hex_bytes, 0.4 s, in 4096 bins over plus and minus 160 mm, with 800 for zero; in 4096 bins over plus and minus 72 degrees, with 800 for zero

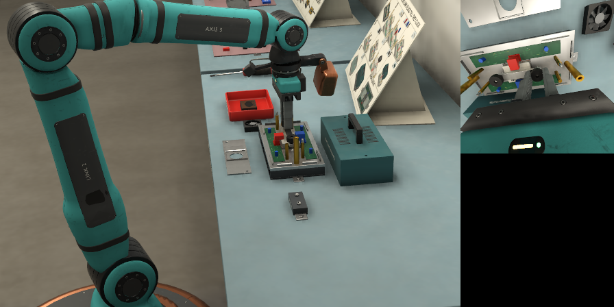R 98 713 1646, 0 100 0, -13 0 99, 22. Base. Camera 782, -2 43 90, 100 5 0

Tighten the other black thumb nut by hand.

8007FF8007F2802D46FFB800800800
